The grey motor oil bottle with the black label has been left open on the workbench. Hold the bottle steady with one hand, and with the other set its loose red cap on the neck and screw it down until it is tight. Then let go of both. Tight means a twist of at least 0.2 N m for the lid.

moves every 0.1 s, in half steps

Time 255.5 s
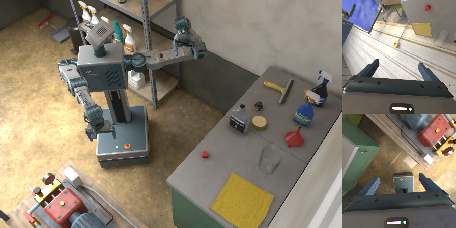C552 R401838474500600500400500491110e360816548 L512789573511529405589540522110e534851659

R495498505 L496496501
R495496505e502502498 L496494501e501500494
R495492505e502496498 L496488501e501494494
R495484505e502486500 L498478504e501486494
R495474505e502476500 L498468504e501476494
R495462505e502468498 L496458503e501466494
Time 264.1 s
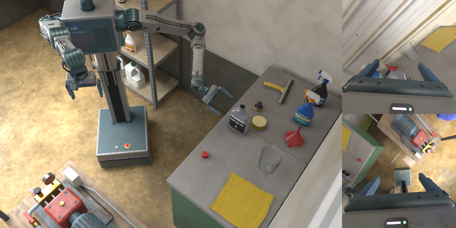C552 R401754474500600500400500491110e360731548 L567849535574518435443569455110e528811657

hold
L497498506
hold
L498496504
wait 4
L495492505
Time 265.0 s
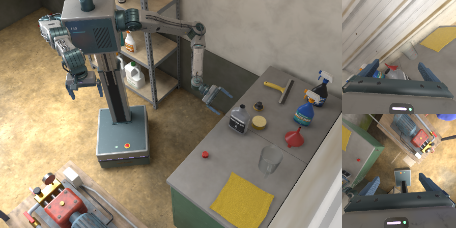C552 R401754474500600500400500491110e360731548 L567850535573518435443569455110e528811657

hold
L495492505
hold
hold
hold
L499496508498500502500
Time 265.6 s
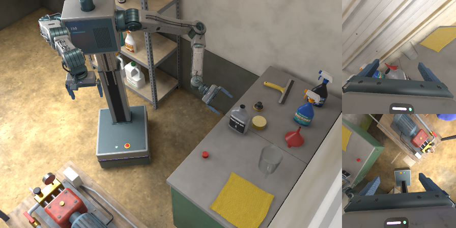C552 R401754474500600500400500491110e360731548 L567849535574518435443569455110e528810657

L501496512495498505500
L504500521490496513500
L507504529485494520500
L509510539480492528500
L511516546476490531500
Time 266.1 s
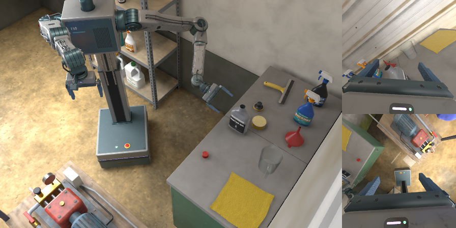C552 R401754474500600500400500491110e360731548 L568850539573520435438560449110e531800657

L512524548476490533500e527382457
Re502508498 L511530546476490533500e526364423
L511540544476490535500e517394428
L509550543475488537500e505462472
L512562550473488539500e491546541
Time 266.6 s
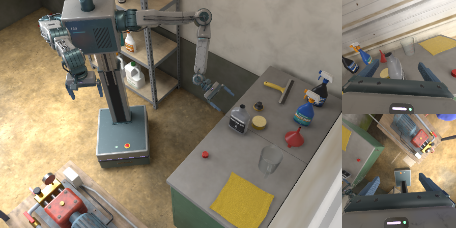C552 R401754474500600500400500491110e360732548 L570858547572526436431535437110e536780647

L514572554473488539500e480596580
L514578552473488537500e471622591
Re502498502 L513578544476490533500e462628582
L512570530481492526500e460620566
Re502496502 L514558516485494520500
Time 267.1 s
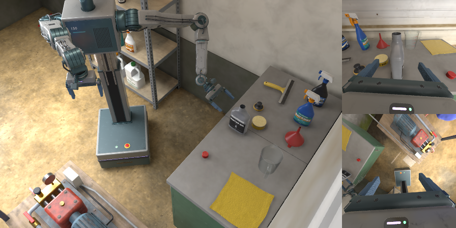C552 R401753475500600500400500491110e360732548 L574873556570533437431507428110e531799662

L511540505
L510524499495498507500
L506510499
hold
hold
